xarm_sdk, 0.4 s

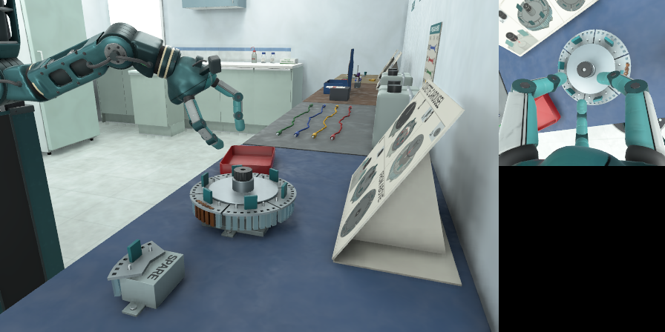R 436 164 176, 46 21 -86, -63 -61 -48, 55, tips 0 -36 152, 31 18 153, -31 18 153. Camera 797 -429 350, -43 84 -33, 89 45 0
arm.set_servo_cartesian([435.5, 163.8, 176.3, -150.8, -8.4, -50.4])
arm.set_gripper_position(317)
arm.move_thumb(0.0, -36.0, 152.0)
arm.move_index(31.0, 17.9, 152.5)
arm.move_middle(-31.0, 17.9, 152.5)

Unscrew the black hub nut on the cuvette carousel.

arm.set_servo_cartesian([456.8, 171.5, 155.7, -166.0, -3.2, -53.3])
arm.set_gripper_position(319)
arm.move_index(31.4, 17.8, 152.6)
arm.move_middle(-31.4, 17.8, 152.6)
